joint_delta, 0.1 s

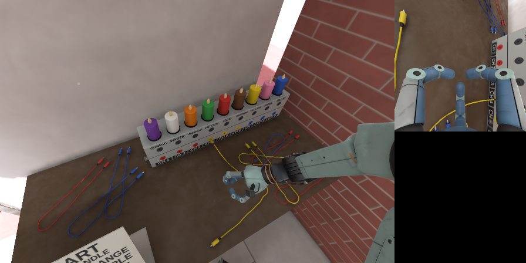R joints -14 29 122 58 52 -83, 294 260 107, -33 64 -69, 73 64 24, 24, tips 0 -20 132, 17 10 133, -17 10 133. Torso joints 270. Base. Head 30 51. Camera 39 248 714, 54 32 -78, 51 -86 0

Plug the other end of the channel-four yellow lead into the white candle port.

R489494508409510449501i500500500m500500500
